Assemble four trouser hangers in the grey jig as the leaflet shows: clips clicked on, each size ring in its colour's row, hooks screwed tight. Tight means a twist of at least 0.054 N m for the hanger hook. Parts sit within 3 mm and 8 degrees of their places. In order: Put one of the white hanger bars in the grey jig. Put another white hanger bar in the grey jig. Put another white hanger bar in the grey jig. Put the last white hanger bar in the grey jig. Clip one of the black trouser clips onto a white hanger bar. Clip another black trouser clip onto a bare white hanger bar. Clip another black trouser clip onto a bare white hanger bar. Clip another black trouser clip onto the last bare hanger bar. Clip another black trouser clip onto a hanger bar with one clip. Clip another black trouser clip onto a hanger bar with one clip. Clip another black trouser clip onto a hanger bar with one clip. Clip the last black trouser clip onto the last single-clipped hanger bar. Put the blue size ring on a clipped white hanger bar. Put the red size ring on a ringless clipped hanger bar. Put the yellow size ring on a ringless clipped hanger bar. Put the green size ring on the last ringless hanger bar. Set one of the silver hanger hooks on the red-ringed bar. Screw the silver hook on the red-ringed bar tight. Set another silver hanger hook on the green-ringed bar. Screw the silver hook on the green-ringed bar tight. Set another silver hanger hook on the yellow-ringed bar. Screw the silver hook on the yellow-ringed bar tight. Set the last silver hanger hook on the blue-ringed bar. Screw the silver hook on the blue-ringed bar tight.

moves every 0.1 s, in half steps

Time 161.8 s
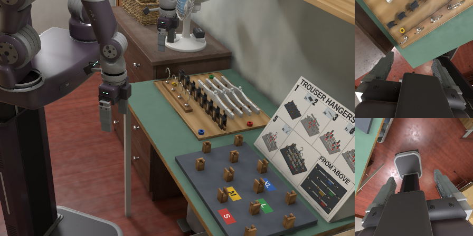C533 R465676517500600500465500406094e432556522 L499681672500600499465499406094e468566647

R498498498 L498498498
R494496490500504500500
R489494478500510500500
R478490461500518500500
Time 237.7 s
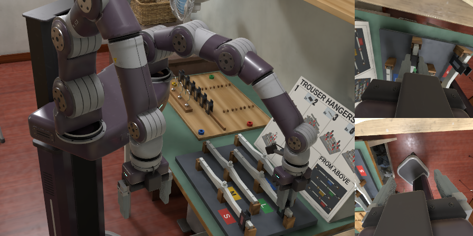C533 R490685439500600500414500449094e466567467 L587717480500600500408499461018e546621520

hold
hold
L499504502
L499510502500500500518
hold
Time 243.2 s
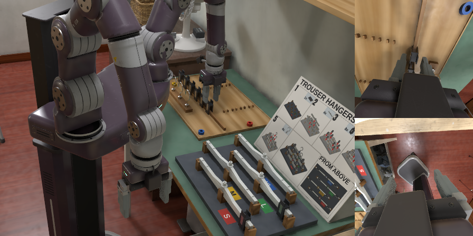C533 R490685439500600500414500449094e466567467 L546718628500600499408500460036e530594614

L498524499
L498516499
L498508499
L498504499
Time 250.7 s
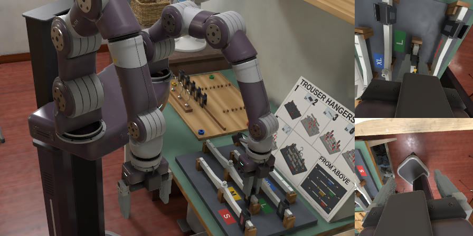C533 R490685439500600500414500449094e466567467 L564717493499600500408499461018e536604524

hold
L500504500
L500508500500500500518
L500506500
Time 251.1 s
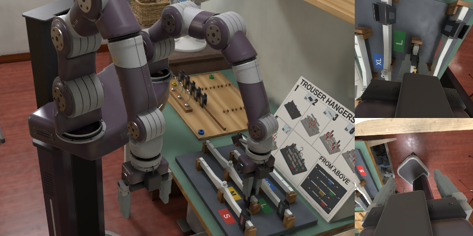C533 R490685439500600500414500449094e466567467 L564718493499600500408499461018e537604523

hold
hold
L498494504
L498478504
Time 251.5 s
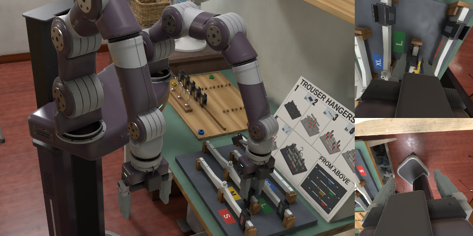C533 R490685439500600500414500449094e466567467 L564718492499600500408499461036e537604523

L498458505
L496436518
L494424537
L487434569
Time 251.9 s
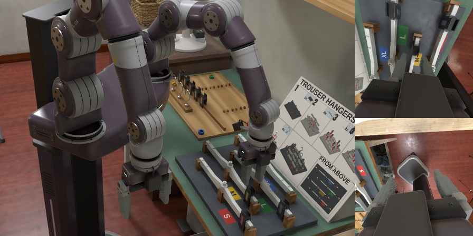C533 R490685439500600500414500449094e466567467 L564708495500600500408499461036e534594528

L481456595
L479478609
L479492614
L479502615
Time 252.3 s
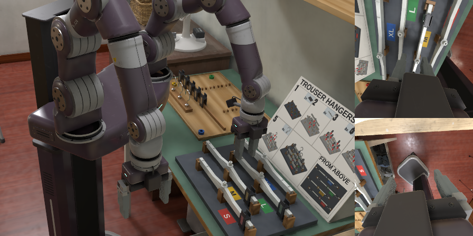C533 R490685439500600500414500449094e466567467 L560700517500600499408499461036e531584541

L479508615
L479510615
L479510615502500501500
L479508615
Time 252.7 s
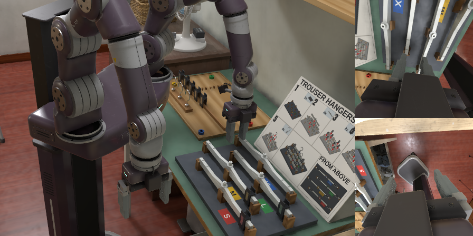C533 R490685439500600500414500449094e466567466 L557702541499600499408499461036e532580554

L479508614
L479510615
L477510615
L477508615
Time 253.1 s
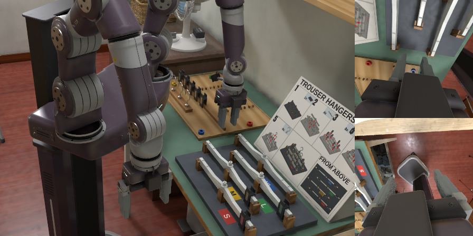C533 R490685439500600500414500449094e466567466 L553704565499600498408499461036e532580569

L477508615
L479510615
L479510615
L478508617
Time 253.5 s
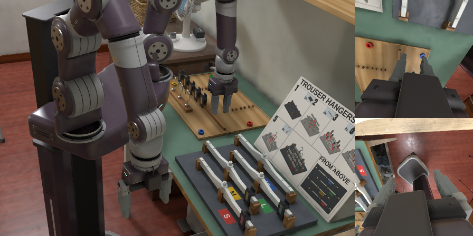C533 R490685439500600500414500449094e466567466 L549706589500600498408499461036e531581585

L476508616
L477510615
L477508615
L477508615
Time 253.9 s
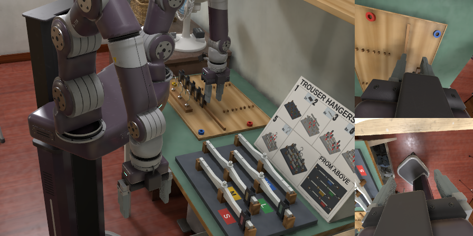C533 R490685439500600500414500449094e466567466 L545708613500600498408499461036e528584601

L477508615
L477512610
L479516600
L486522570
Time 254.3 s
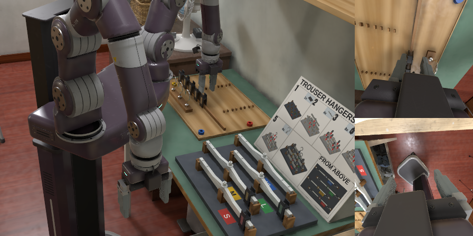C533 R490685439500600500414500449094e466567466 L541710635500600498408499461036e523589615

L491522540
L494514517
hold
hold
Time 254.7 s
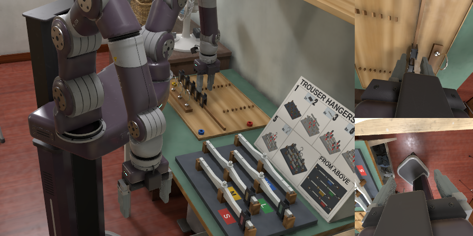C533 R490685439500600500414500449094e466567467 L540714641500600499408499461036e523592619

hold
hold
hold
L500500496
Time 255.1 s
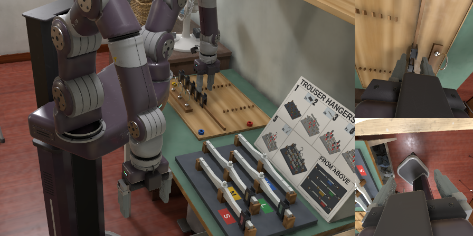C533 R490685439500600500414500449094e466567467 L540714641500600499408499461036e523592619

hold
L499498497
hold
hold
L498512499
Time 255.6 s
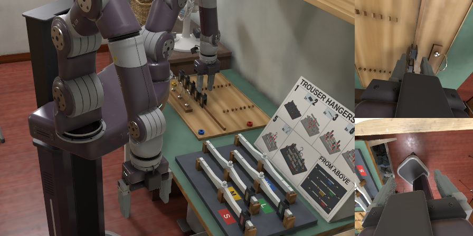C533 R490685439500600500414500449094e466567467 L540714640500600499408499461036e523592619

L500526500501498498500
L500530500
L500528500
L498522499
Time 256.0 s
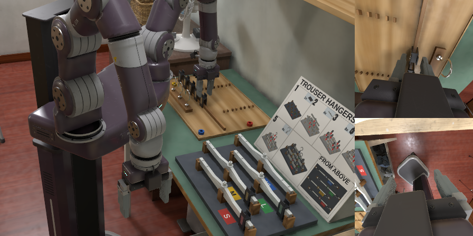C533 R490685439500600500414500449094e466567467 L541720641500600499408500460036e525597621

L498516499
L498508499
L498504499
hold
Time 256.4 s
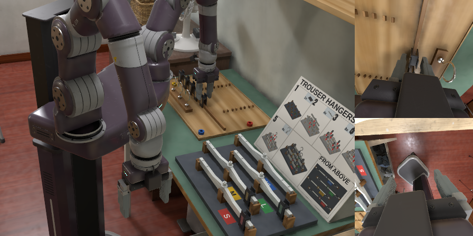C533 R490685439500600500414500449094e466567467 L540723641500600499408500460036e526599622

hold
L498498499500500500464
hold
hold
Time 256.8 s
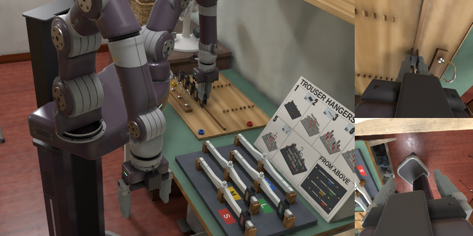C533 R490685439500600500414500449094e466567467 L540723641500600499408500460018e526599622

hold
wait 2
L499478497
L501456494
L511434481
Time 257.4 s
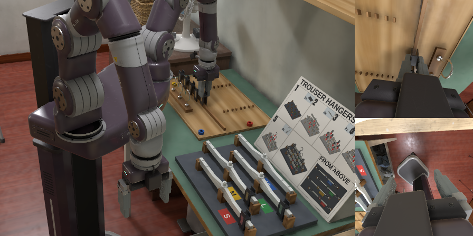C533 R490685440500600500414500449094e466567467 L540720640500600500408500460018e525596620

L523422460
L538430436
L549450417
L555470408
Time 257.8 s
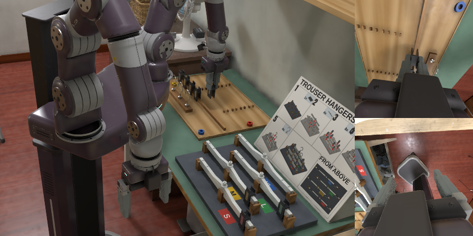C533 R490685439500600500414500449094e466567467 L548705628500600501408500460018e526584608

L558482406
L559488404
L559492404
L558494401498502499500
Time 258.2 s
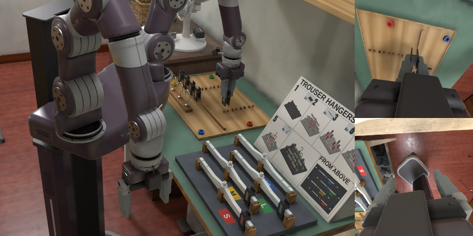C533 R490685439500600500414500449094e466567467 L560702608500600501408500460018e532582594

L556494400
L552494399
L551494398
L547494396
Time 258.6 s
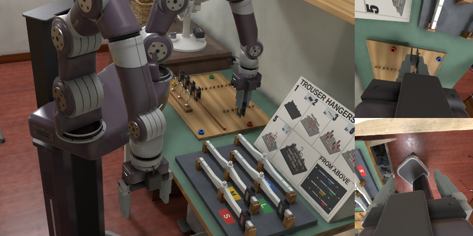C533 R490685439500600500414500449094e466567467 L571701587499600501408500461018e538582581

L545492395
L539494395
L537494394
L535494393
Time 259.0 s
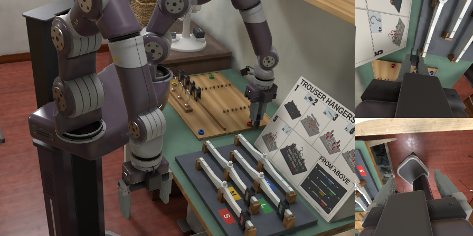C533 R490685439500600500414500449094e466567467 L579700568499600501408500461018e542584568

L532494391
L528494390
L526494389
L523494390
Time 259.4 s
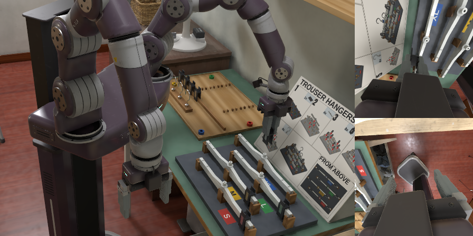C533 R490685439500600500414500449094e466567467 L586699542499600501408500461018e544588556

L523494390
L523494390
L523498390
L521510395
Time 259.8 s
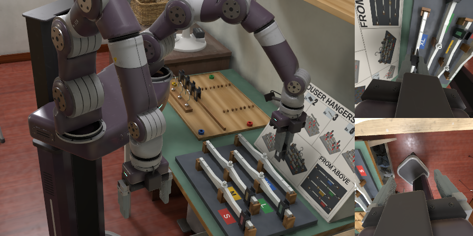C533 R490685439500600500414500449094e466567467 L591698519499600501408499461018e546594543

L518522407
L513530438
L505530469
L502518490
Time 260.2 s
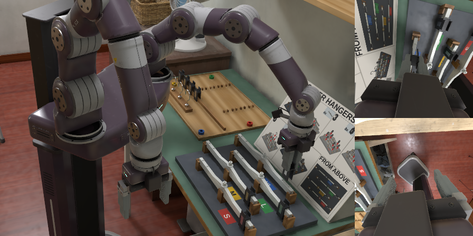C533 R490685439500600500414500449094e466567467 L594704505499600500408499461018e548603535

hold
L499500502
hold
hold
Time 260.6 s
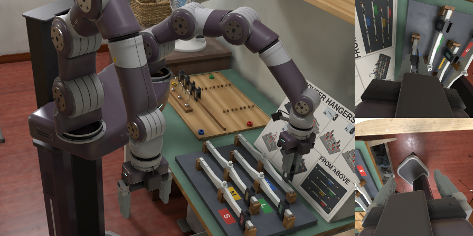C533 R490685439500600500414500449094e466567467 L594705504499600500408499461018e549604535

hold
hold
L498498504
hold
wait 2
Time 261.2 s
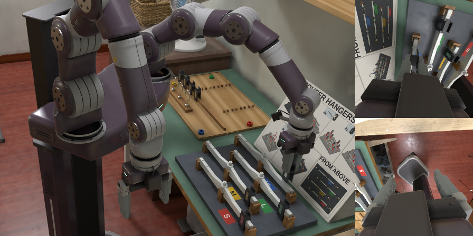C533 R490685439500600500414500449094e466567467 L594705505499600500408499461018e549604535

L497506501
L497514501498498499500
L499516502
L499516502
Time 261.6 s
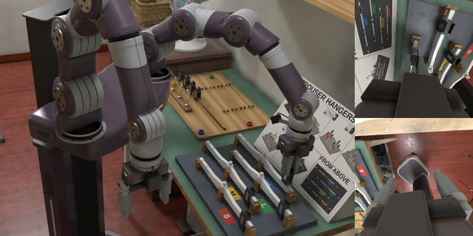C533 R490685439500600500414500449094e466567467 L594707505500600499408499460018e549606535

L499520502
L499524502
L499528502
L497528501
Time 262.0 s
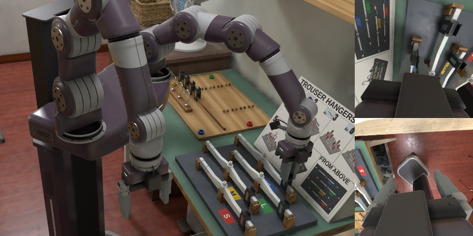C533 R490685439500600500414500449094e466567467 L594713505499600499408499460018e550609534

L497524501
L497522501
L499516502
L499512502
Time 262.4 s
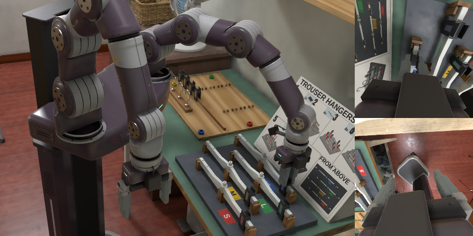C533 R490685439500600500414500449094e466567467 L594718505500600499408499460018e551613533

L499510502
L499510502
hold
hold
L499504502
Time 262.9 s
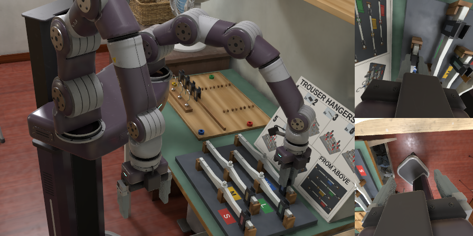C533 R490685439500600500414500449094e466567466 L594718505500600499408499460018e552614533

L499498502
L497494501
L497490501
L497490501
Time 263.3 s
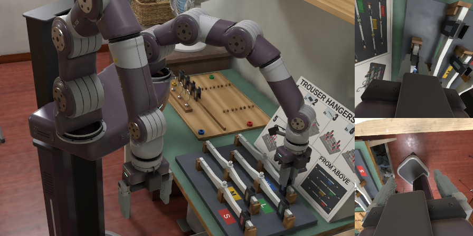C533 R491685439500600500414500449094e466567467 L594717505500600499408499460018e551613533

hold
L499496502
hold
hold
L497504501
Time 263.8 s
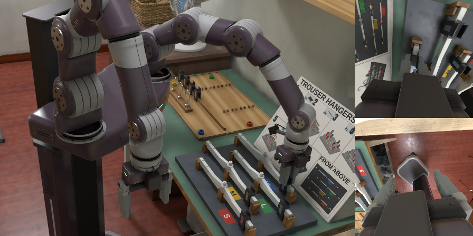C533 R490685439500600500414500449094e466567467 L594717505500600499408499460018e551612534

L497508501500500500518
L499506502
hold
hold
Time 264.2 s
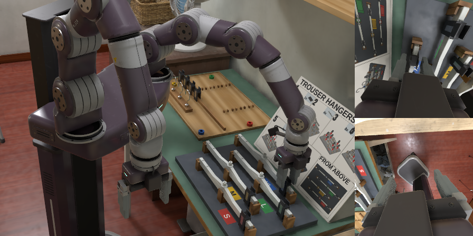C533 R490685439500600500414500449094e466567467 L594718505500600499408499460036e551613533

L497496501
L497480501
L498458504
L493434516
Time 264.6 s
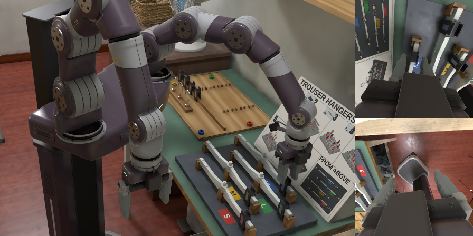C533 R490685439500600500414500449094e466567467 L594712505500600499408499460036e550610534

L487422534
L477428560
L468446584
L463466602
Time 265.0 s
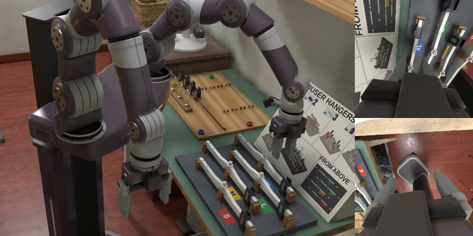C533 R490685439500600500414500449094e466567467 L589699519500600498408500460036e545595542

L462480608
L460490607
L459496609
L459498609
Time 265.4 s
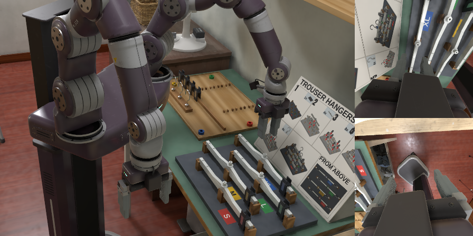C533 R490685439500600500414500449094e466567467 L582697539500600498408500460036e541585555

L459498609
L459500609
L459500609
L459498609
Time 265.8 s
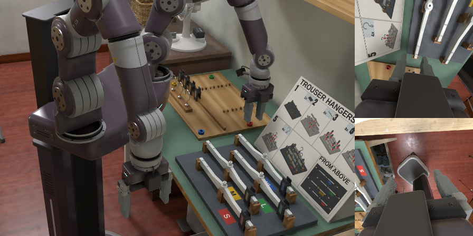C533 R490685439500600500414500449094e466567467 L573697564500600498408500460036e537581567

L458498608
L458498608
L459498609
L459500609
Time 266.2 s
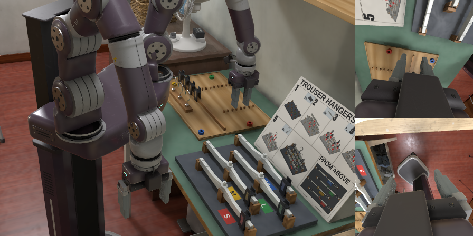C533 R490685439500600500414500449094e466567466 L566697587500600498408500460036e533578580

L459500609
L458498608
L458498608
L459498609
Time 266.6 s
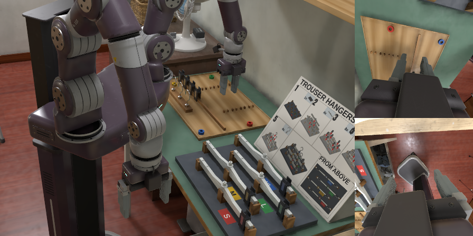C533 R490685439500600500414500449094e466567466 L558697609501600498408500460036e528578593

L459498609
L459502605
L462508595
L473514569
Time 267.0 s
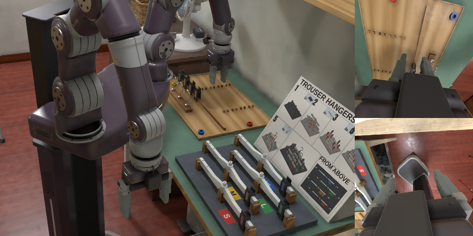C533 R490685439500600500414500449094e466567466 L550698630501600498408500460036e524580605

L485518539
L494512517
hold
L498500499
